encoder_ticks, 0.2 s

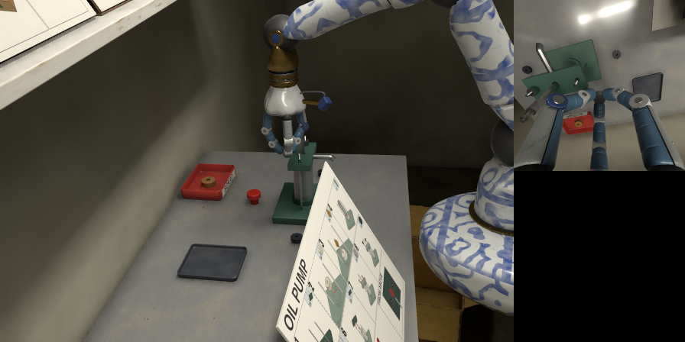R joints -18 21 -14 93 6 66 -55, 521 59 200, 1 1 -100, 54 84 1, 13, tips 0 -14 146, 12 7 146, -12 7 146. Torso joints 506. Base. Camera 116 1060 721, 38 -80 -47, -92 -40 -8
1844,2286,1889,3112,2116,2796,1424,13,0,-14,146,12,7,146,-12,7,146,506,0,0,2048

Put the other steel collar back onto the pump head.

1876,2252,1878,3130,2108,2816,1384,0,0,-8,143,3,1,141,-3,2,141,506,0,0,2048
